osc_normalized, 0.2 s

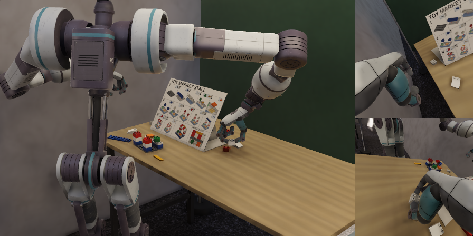R 353 -486 69, -12 -4 -99, -9 100 -3, 13, tips 25 34 133, 26 81 135, 9 56 79. L 703 163 172, -10 -7 -99, -77 63 3, 24, tips 24 -27 133, 25 -88 135, 9 -55 92. Base. Camera -1552 -538 826, 94 15 -32, 16 -99 0

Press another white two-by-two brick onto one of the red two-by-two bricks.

[-0.277, 0.105, 0.018, 0.003, -0.004, 0.096, 1.00, 0.000, 0.000, 0.000, 0.000, 0.000, 0.000, 0.000, 0.000, 0.000, 0.000, 0.000, 0.000, 0.000, 0.000, 0.000, 0.60, 0.000, 0.000, 0.000, 0.000, 0.000, 0.000, 0.000, 0.000, 0.000, 0.000, 0.000, 0.000]
